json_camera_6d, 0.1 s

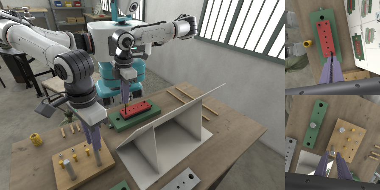R -153 150 455, -4 82 57, -73 -42 55, 25. L -78 22 646, -4 82 58, 52 51 -69, 4. Base. Camera 539, 4 -82 -58
{"right": {"position": [-0.153, 0.150, 0.455], "rotation": [-0.685, 0.398, -0.610, -0.727, -0.416, 0.546], "gripper": 0.025}, "left": {"position": [-0.078, 0.022, 0.646], "rotation": [0.856, -0.266, 0.443, 0.515, 0.513, -0.687], "gripper": 0.004}, "base": [0.000, 0.000, 0.000]}

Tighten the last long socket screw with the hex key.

{"right": {"position": [-0.153, 0.150, 0.455], "rotation": [-0.685, 0.398, -0.610, -0.727, -0.416, 0.546], "gripper": 0.025}, "left": {"position": [-0.078, 0.023, 0.647], "rotation": [0.999, 0.022, 0.037, 0.018, 0.577, -0.816], "gripper": 0.000}, "base": [0.000, 0.000, 0.000]}
